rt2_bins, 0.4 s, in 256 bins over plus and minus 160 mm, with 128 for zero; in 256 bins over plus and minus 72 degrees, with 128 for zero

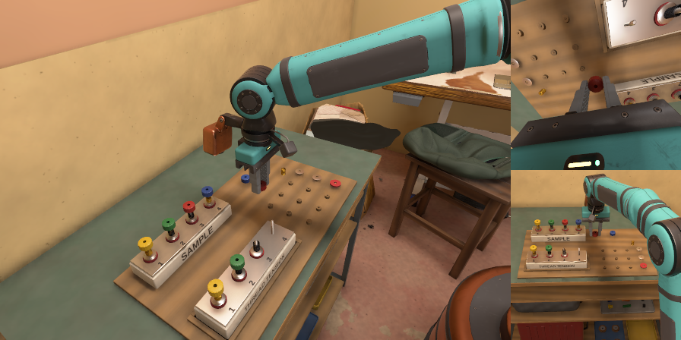R 819 3 832, 0 -1 -100, 28 96 0, 26. Camera 646 530 1279, 27 -76 -59, -95 -30 -4

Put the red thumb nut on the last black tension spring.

0 112 196 140 128 128 128 255
